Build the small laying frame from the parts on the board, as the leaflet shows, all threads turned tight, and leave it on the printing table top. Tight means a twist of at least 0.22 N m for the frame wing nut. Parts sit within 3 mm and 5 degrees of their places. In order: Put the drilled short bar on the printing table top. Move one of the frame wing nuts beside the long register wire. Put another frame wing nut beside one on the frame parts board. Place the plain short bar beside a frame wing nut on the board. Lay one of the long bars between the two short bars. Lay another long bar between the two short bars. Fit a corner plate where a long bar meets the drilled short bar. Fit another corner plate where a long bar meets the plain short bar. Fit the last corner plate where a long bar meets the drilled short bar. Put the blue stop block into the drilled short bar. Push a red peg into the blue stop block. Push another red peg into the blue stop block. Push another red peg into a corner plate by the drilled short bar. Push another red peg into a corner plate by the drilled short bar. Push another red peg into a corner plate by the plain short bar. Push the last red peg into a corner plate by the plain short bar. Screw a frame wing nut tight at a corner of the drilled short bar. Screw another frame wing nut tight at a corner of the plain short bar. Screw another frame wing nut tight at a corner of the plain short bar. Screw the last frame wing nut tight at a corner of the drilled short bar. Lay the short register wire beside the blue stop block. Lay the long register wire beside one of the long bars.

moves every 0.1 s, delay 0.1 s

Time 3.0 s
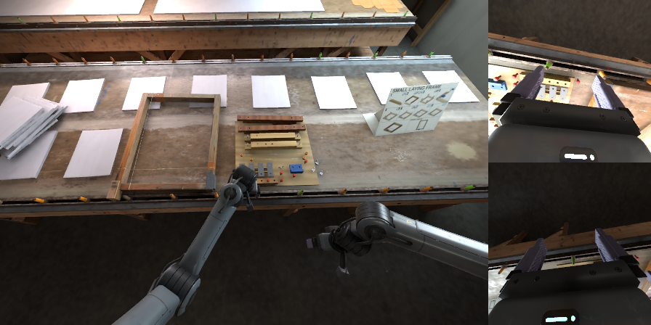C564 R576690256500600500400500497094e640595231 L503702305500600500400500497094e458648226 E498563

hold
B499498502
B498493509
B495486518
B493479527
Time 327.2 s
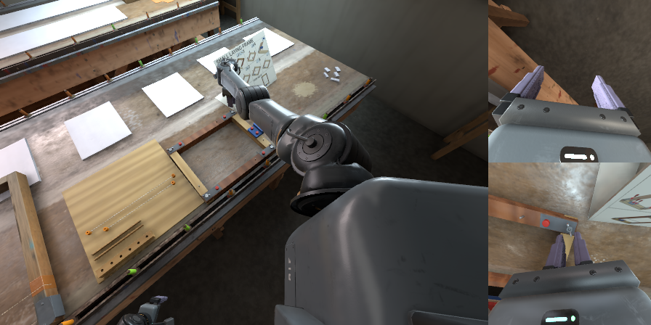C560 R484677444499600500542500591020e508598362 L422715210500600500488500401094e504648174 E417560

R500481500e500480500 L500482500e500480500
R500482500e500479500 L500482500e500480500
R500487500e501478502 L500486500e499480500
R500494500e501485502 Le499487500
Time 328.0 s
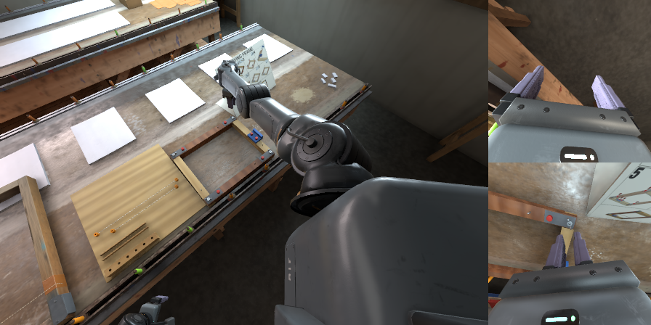C560 R483681446499600500541500591020e508600365 L423719211500600500489500401094e505650177 E417560

R500500499500499500496
R496501493500493499500
R490503485500485499500
R482506474500474500500
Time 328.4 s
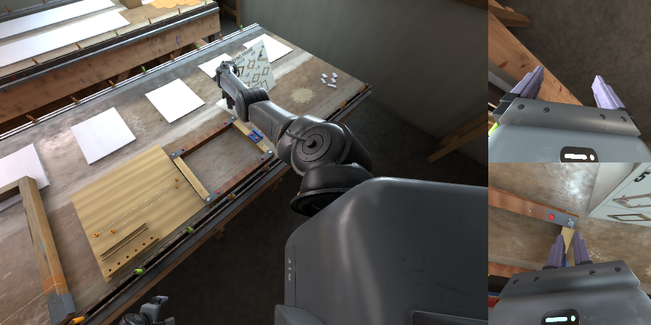C560 R480682442500600500525500597016e506605361 L423719211500600500489500401094e505650177 E417560

R477508465500465500500
R474509460500459500500e504546465
R472509458499456500500e507540466
R472509457500455499500
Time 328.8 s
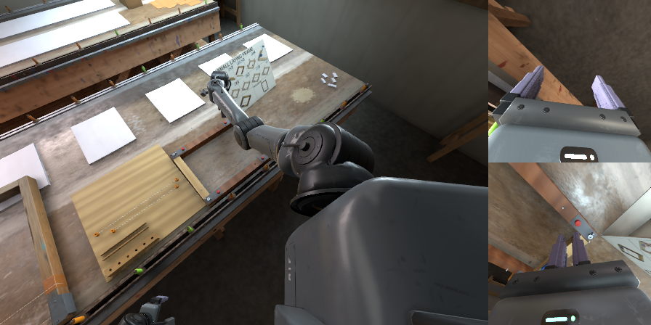C560 R470685427500600500471500596016e507625346 L423719211500600500489500401094e505650177 E417560

R471509457500455500500
R471509457499456500500
R471509458499456500500
R472509459500456500500
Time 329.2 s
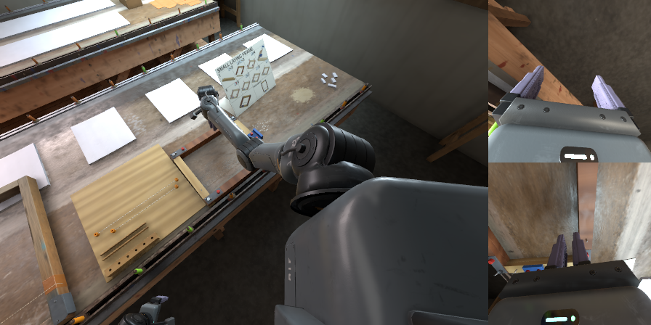C560 R458689407500600500417500555016e509635334 L423719211500600500489500401094e505650177 E417560

R472509459500456500500
R472509458499456500500
R471508458499456500500
R471509458499456500500
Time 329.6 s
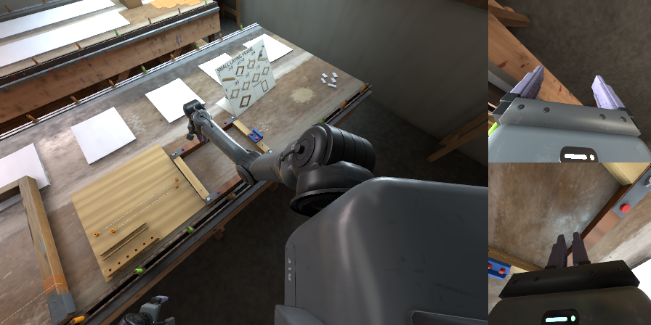C560 R445693389500600500400501490016e508640324 L423719211500600500489500401094e505650177 E417560

R472509458499456500500
R472509458500456500500
R471509458500456501500
R471509458499456501500
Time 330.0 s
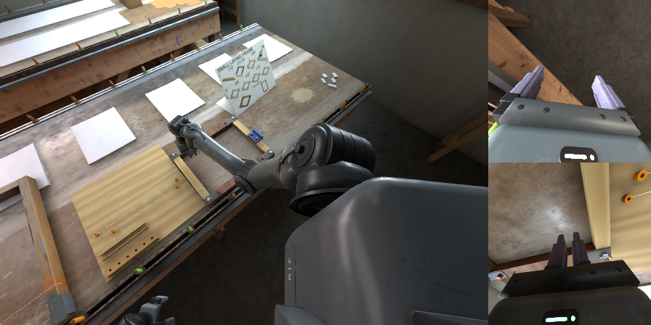C560 R433697370500600501429501430016e506642317 L423719211500600500489500401094e505650177 E417560

R471508458499456500500
R471508458500456500500
R472509458500456500500
R472509458499456500500
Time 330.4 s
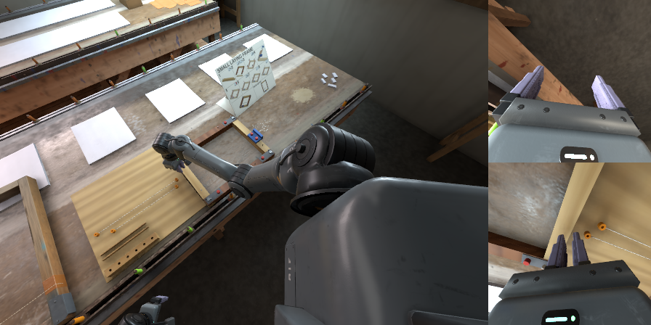C560 R419701349501600500498501400016e501640314 L423719211500600500489500401094e505650177 E417560

R472508459499457500500
R473507460499459500500
R475507463499462500500
R481506472500471500500
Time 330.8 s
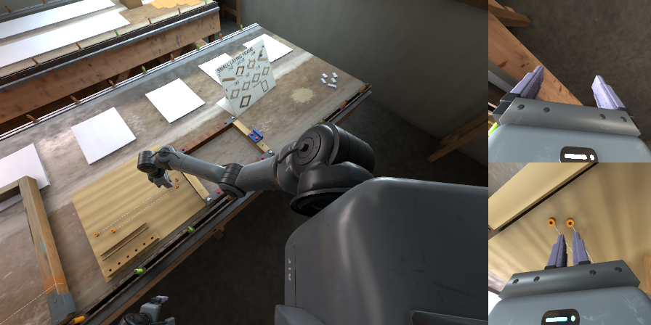C560 R408704333501600500551500414016e492635313 L423719211500600500489500401094e505650177 E417560

R488504482500481501500
R495502492499490501500
R499500498
R499499500500500500500
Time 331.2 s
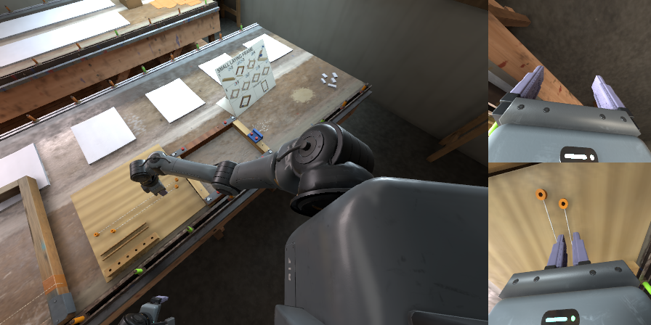C560 R405705328500600500566500425016e489633313 L423719211500600500489500401094e505650177 E417560

hold
R500500500
R501502500
R500511500
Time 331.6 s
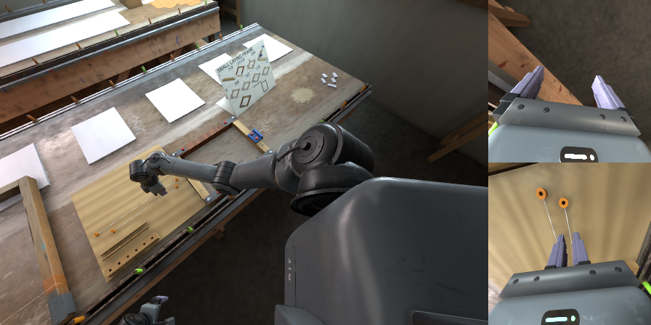C560 R405706328500600500566500425016e489633313 L423719211500600500489500401094e505650177 E417560

R500522500
R500520500
R500513500
R500507500
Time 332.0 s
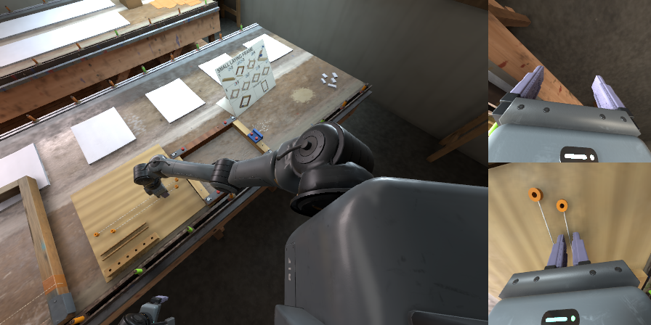C560 R405714328500600500566500425016e487631315 L423719211500600500489500401094e505650177 E417560

R500503500500500500484
hold
hold
hold
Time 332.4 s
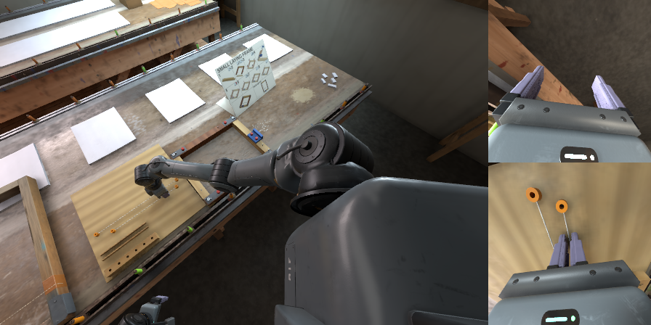C560 R405714328500600500566500425001e487631315 L423719211500600500489500401094e505650177 E417560

hold
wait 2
Re503503496
Re504506492
Re504506491
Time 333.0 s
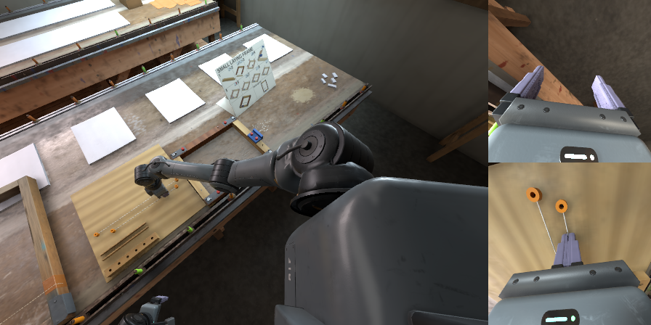C560 R405714328501600500566500425001e488632313 L423719211500600500489500401094e505650177 E417560

R500496501
R501485502500501500500e508508494
R504473506500503500500e512511493
R514466514500507500500e517513494
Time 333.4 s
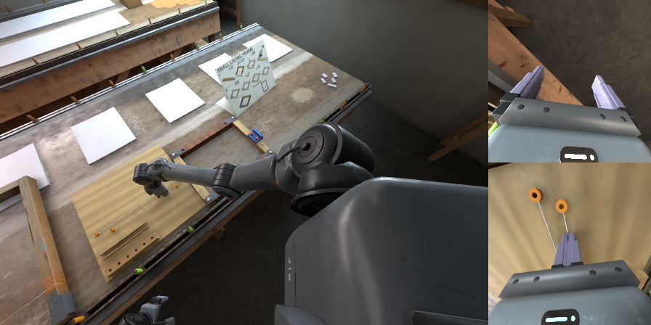C560 R405710329500600500565499424001e491636310 L423719211500600500489500401094e505650177 E417560

R524467525500512500500
R533479536500517500500
R540492541500520500500
R544498542500522499500
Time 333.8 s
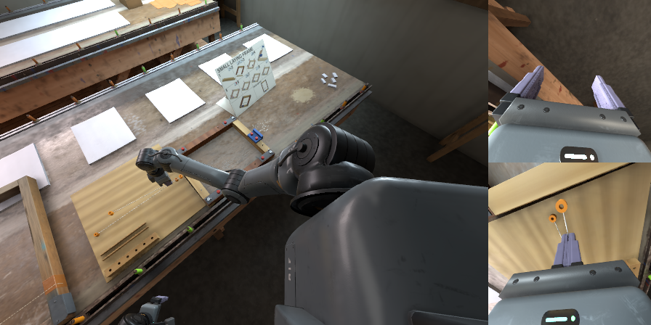C560 R419698344500600500545500411001e502642309 L423719211500600500489500401094e505650177 E417560

R545500540500522499500
R546500537500522500500
R548500534501523500500
R550501531501523499500
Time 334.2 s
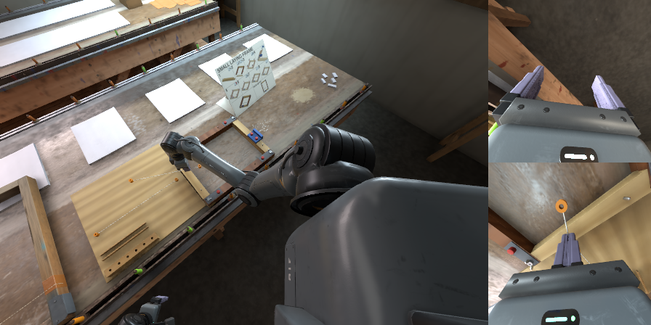C560 R437698358500600499516499401001e513647308 L423719211500600500489500401094e505650177 E417560

R551501529500523499500
R553500526500523500500
R554500523500524500500
R556500520500525499500
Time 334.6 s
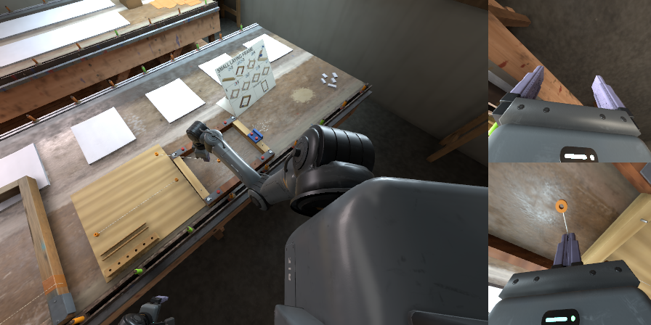C560 R460698371500600500480500402001e523650305 L423719211500600500489500401094e505650177 E417560

R556500517500525499500
R556500514500525500500
R556500511501524500500e524503489
R553501508501523499500e526502492
